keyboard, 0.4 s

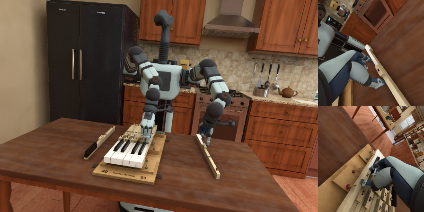R -14 336 783, 1 100 1, -15 1 -99, 19, tips 13 17 104, 13 60 105, 6 36 58, -8 29 55. L 261 352 870, 0 100 0, 1 0 -100, 43, tips 12 -1 104, 13 -77 105, 6 -36 62, -8 -34 55. Base. Camera 410, 2 23 97, 100 -10 0

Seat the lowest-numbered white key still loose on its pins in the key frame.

R> thumb -1 -17 4 index -2 17 4 ring 0 0 -1
